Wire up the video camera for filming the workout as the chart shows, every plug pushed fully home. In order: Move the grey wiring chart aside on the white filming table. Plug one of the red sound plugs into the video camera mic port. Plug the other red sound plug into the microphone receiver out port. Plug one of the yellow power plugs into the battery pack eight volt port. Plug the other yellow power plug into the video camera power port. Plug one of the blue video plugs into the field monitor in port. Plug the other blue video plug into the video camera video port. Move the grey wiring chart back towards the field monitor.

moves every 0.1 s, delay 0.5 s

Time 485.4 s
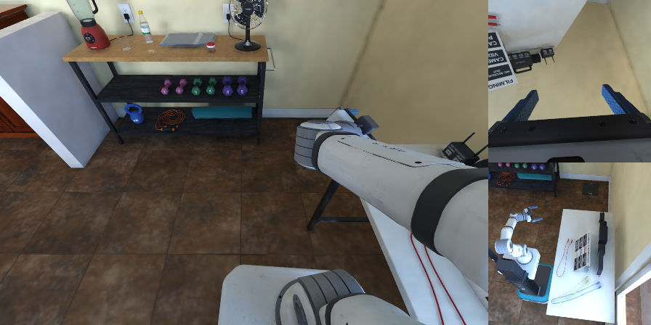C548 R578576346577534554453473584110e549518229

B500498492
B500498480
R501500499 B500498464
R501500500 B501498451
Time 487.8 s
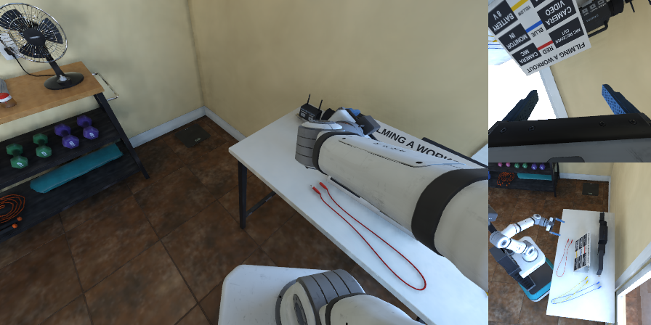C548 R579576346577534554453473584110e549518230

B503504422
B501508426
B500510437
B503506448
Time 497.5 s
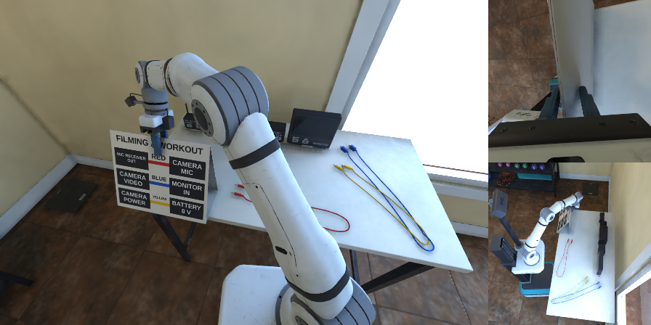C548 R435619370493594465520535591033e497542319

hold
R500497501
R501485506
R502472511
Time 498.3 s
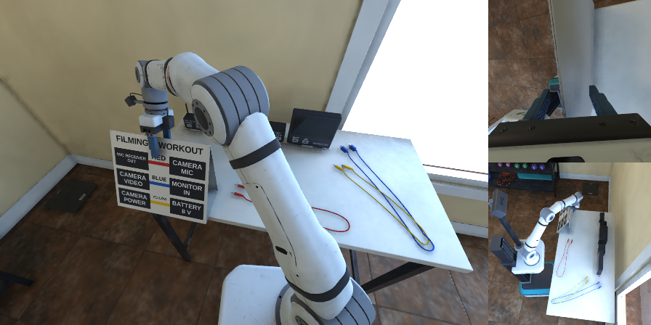C548 R436618370493593465520535591066e497541319

R515491516505501511460
R519500517507502514460
R522506517509502515460
R524510516509502516468
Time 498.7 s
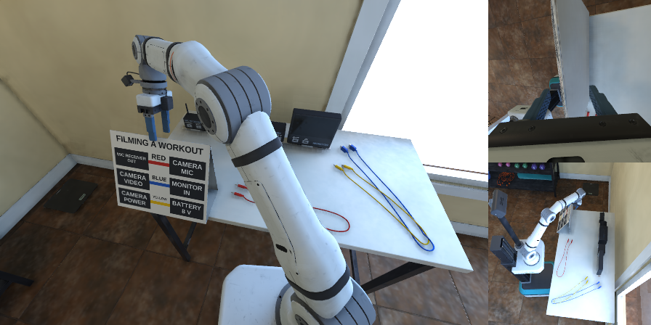C548 R437604376491594467519535592066e498542320

R527514513510503516500
R530516511510504515500
R533519508510505514500
R534522505510505514500
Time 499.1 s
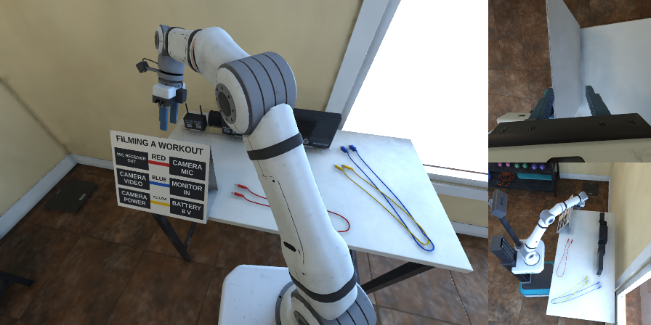C548 R444601383475593474515530594049e506537319

R536526500509505512500
R537528496508506511500
R537532492508507509500
R536534488507506507500
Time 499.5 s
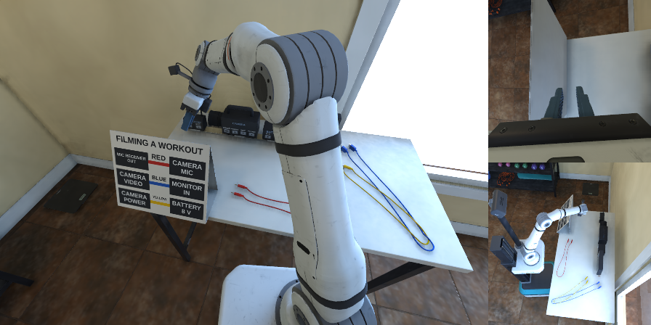C548 R456608389453587489514519597021e518528314

R535535483506506506500
R533536481505506505500
R531536478504505504500
R529535476503505503500
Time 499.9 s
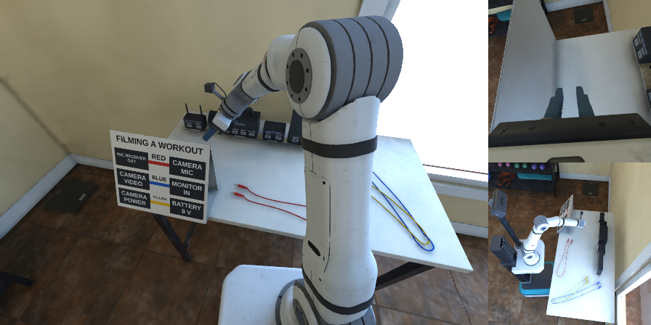C548 R472619388437578505520510598021e528523309

R526532477503505502500
R523527478503505502500
R518521482502504501500
R513516487501502500500
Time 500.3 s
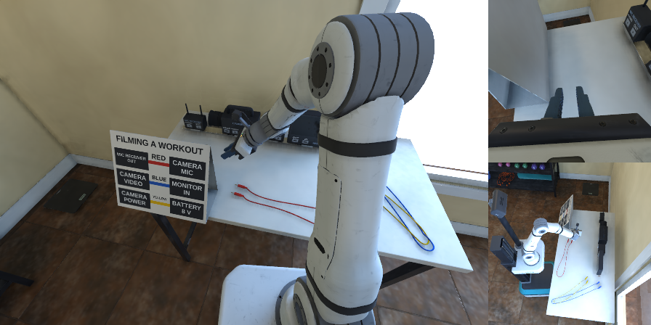C548 R487635381432571518528504596021e535522309

R507509493
hold
R500500499500501500500
hold
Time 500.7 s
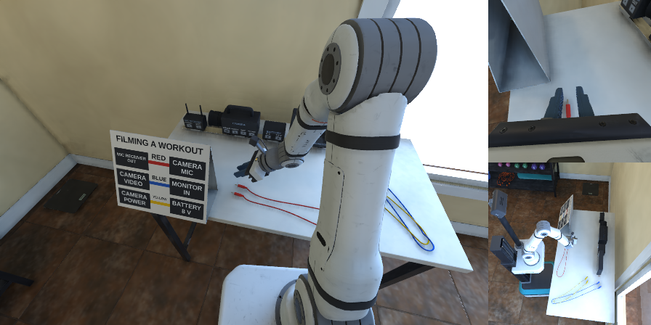C548 R498648371431567526535501594021e539524313

hold
R501517500500498500500
R502532499501496501500
R502531500
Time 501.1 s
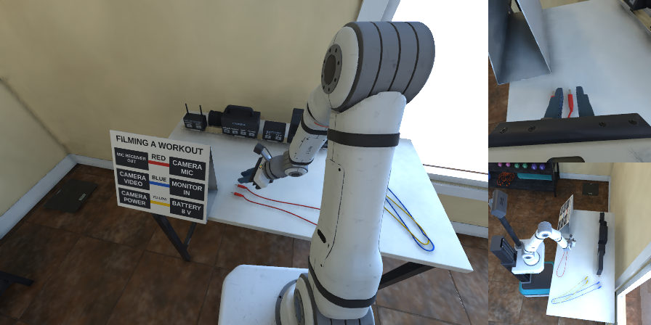C548 R500651368431567527536500593021e541526315

R501519499
R500510498
R500506500
R500503501
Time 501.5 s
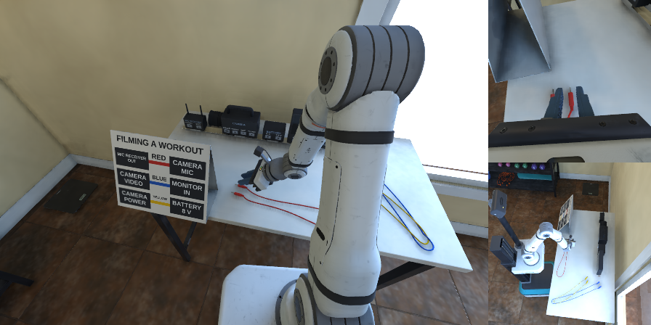C548 R500656368430567526535500594021e541527318

hold
hold
R500502500500500499478
hold
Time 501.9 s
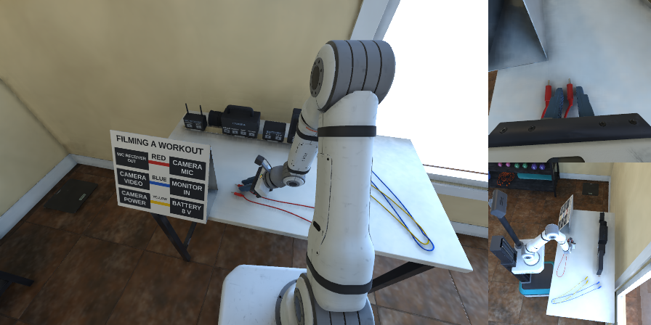C548 R501664368429566526534500594022e542534327

hold
R501502503
hold
hold
hold
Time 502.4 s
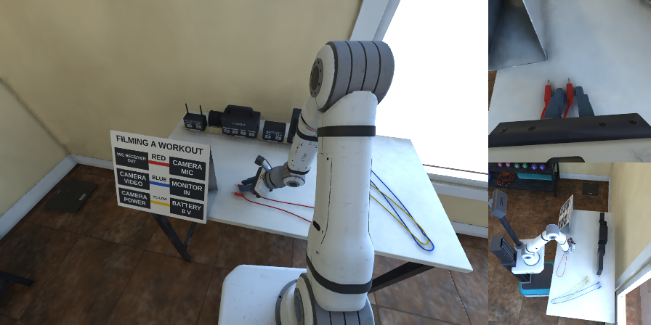C548 R501664368429566525534500594020e542535328

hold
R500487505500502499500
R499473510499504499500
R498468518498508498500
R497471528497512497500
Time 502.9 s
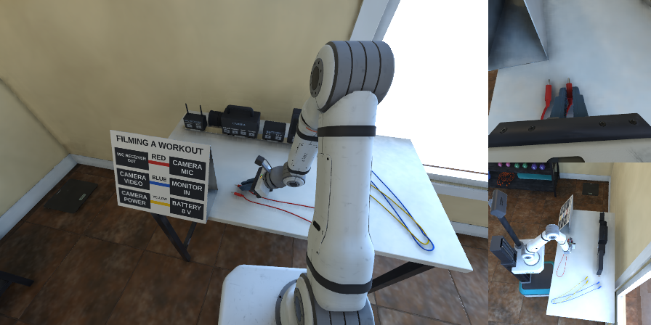C548 R501664368429566525534500594009e542535328

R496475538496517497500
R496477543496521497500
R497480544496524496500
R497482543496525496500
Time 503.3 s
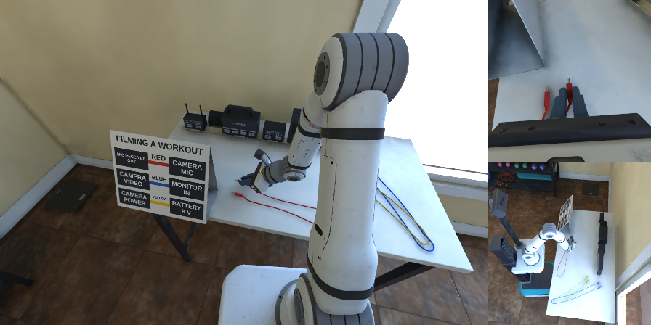C548 R501656370431567527538501593010e541530323

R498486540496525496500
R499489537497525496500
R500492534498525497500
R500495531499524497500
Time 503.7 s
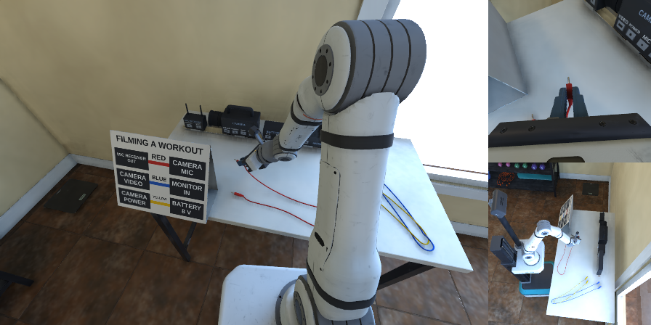C548 R499646387444572540561503579009e537525314

R500498526500522497500
R500499521501519498500
R501500518503518499500
R502501520505520499500
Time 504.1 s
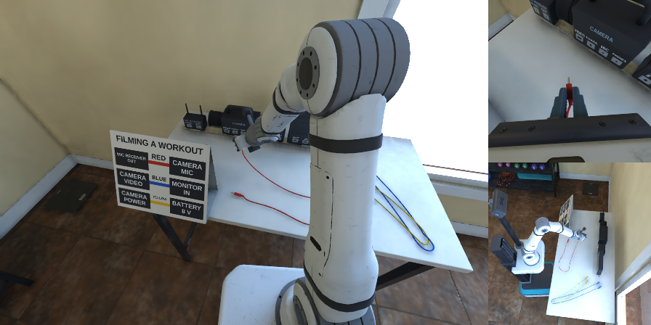C548 R498640404466578553586503551009e532524312

R501503521507522499500
R501504519508521500500
R501504515508518500500
R501503510507514500500
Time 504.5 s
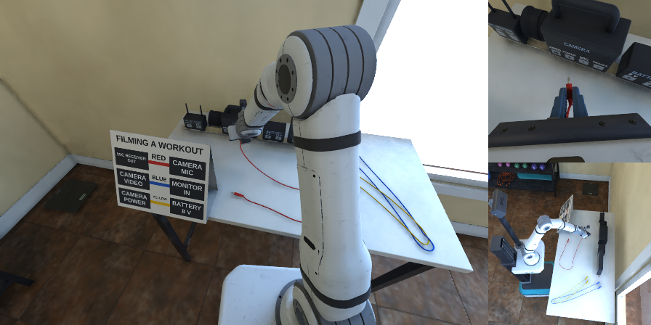C548 R499640414487578561598500522009e526527315

R501503507505510500500
R500502503503505500500
R500500501
hold
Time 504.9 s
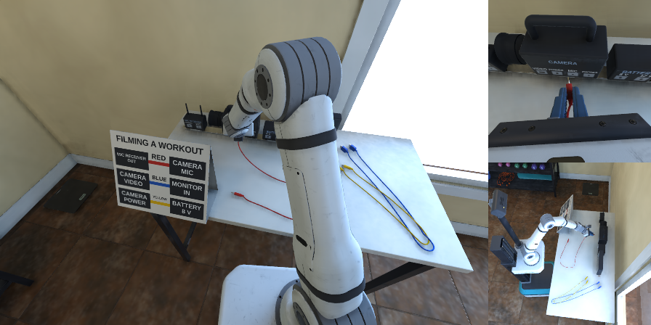C548 R499642423507572569600499491009e520532320

hold
R501511501495500501500
R502522502491501502500
R502525504490501503500
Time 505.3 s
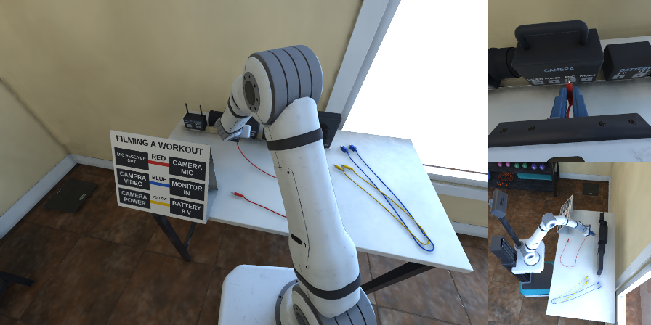C548 R499643425516567573598500479009e516535323

R501520506492500503500
R502513507494500502500
R502509508496500501500
R501504506
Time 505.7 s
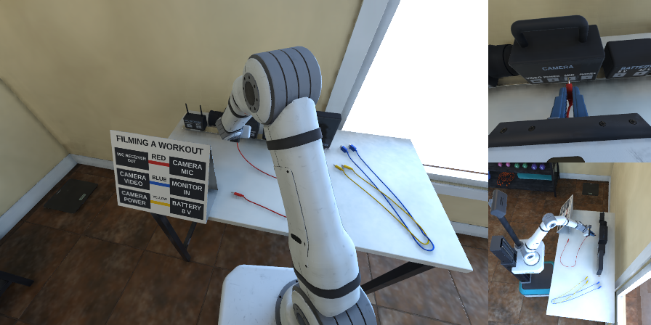C548 R500646426515570569598499479009e516536324

hold
R500500500500500500500
hold
hold
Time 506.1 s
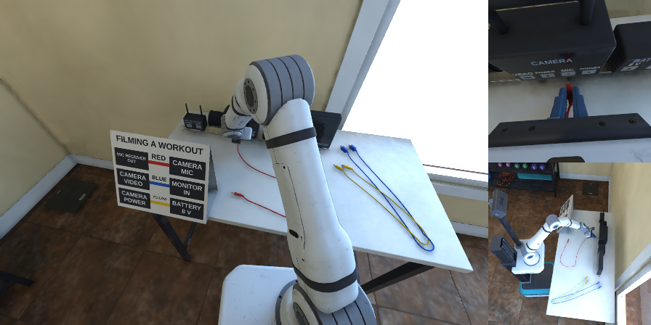C548 R501654428514578561598500478009e516541330

R501500502
R502500504
R502500505
R502499506
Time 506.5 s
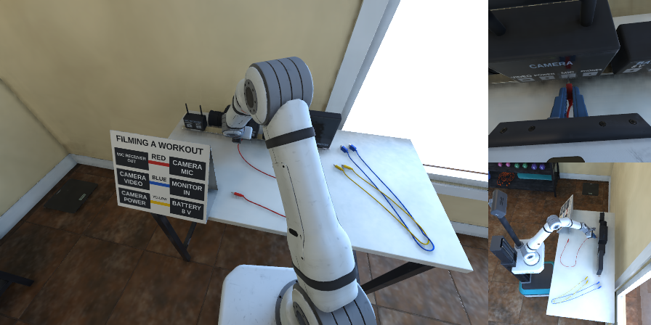C548 R501654429513579560598500478009e516542331

R503499509
R503499513
R504499514
R504500516
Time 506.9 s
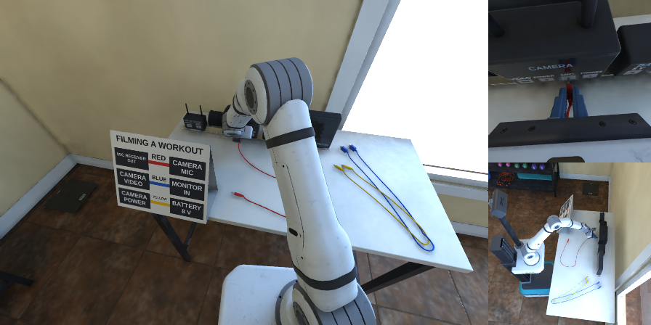C548 R501655430513579560598500478009e516543332

R504500514
R503500511
hold
hold
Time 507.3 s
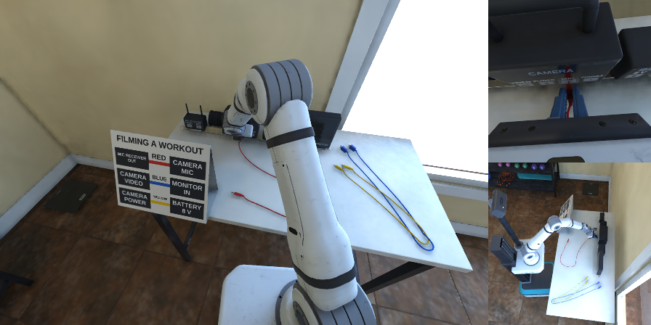C548 R502654433513580559598500478009e517544334

R502500505
R501500499
R501500498
hold
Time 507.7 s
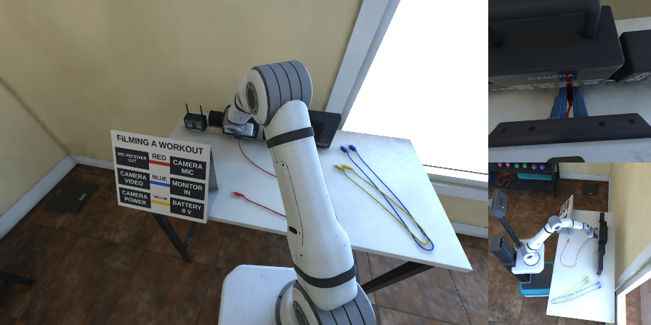C548 R502654434513580559598500478009e517545335

hold
R501500498499501500512
hold
hold
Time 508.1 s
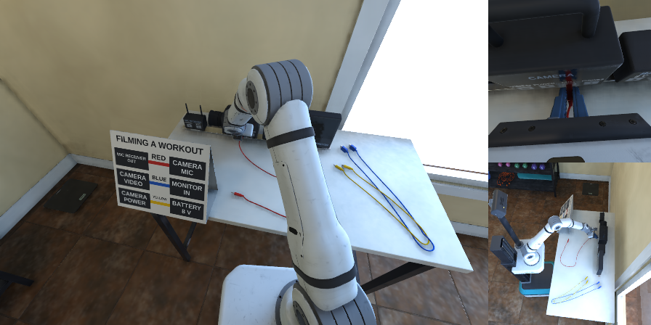C548 R502654433513579560598501478009e517544333

hold
R499497500
R499485498500499500500
R499473494500498500500
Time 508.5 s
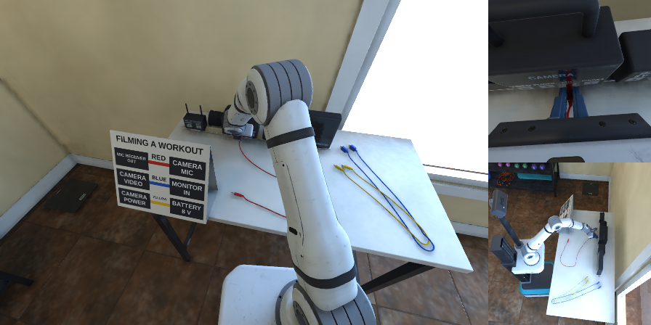C548 R502654433513579560598501478011e517544333

R498472490500494500500
R497480487500490500500
R497488485500486501500
R496493481500483501500
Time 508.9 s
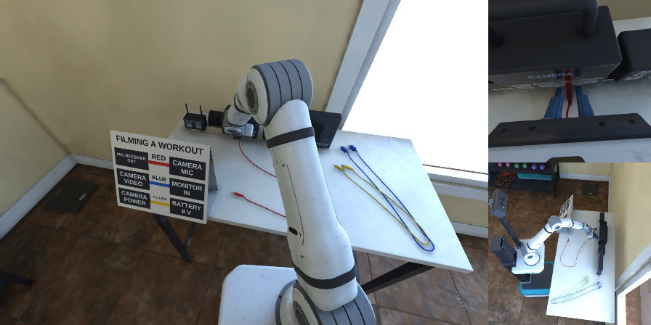C548 R502654433513579560598500478021e517544333

R496495478500482501500
R496497477501481501500
R496498475501481502500
R496500472501481501500
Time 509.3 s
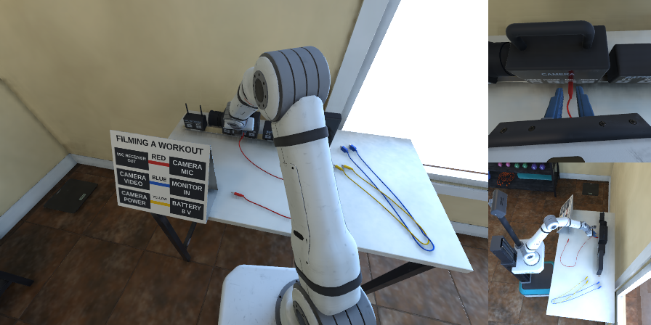C548 R501643428506579561599500489021e519537326

R496501470501481501500
R496502468502481501500
R497503466502481501500
R498504464502481500500
